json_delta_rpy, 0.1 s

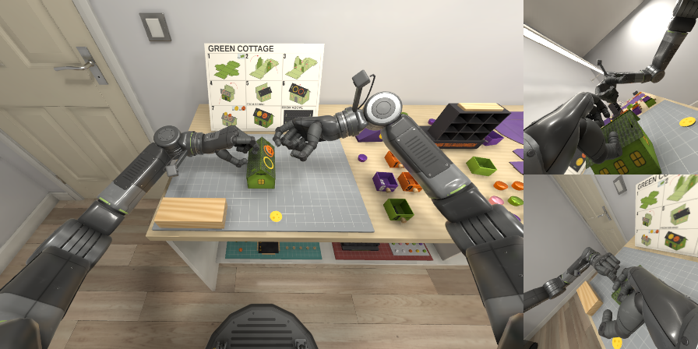R 454 -50 172, -59 69 -42, 80 58 -15, 25, tips 16 19 106, 16 75 108, 7 44 74, -10 40 66, -21 39 60. L 504 24 105, -1 -79 -61, 1 61 -79, 17, tips 17 -25 107, 17 -69 108, 6 -43 74, -10 -40 66, -22 -39 59. Base. Head 0 45. Camera 110 -1 492, 65 0 -76, 0 -100 0

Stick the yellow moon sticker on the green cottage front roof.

{"right": {"position": {"x": -4.1, "y": 0.8, "z": -4.8}, "rotation": {"roll": -1.6, "pitch": -2.9, "yaw": 2.4}}, "left": {"grip": 0.18}}
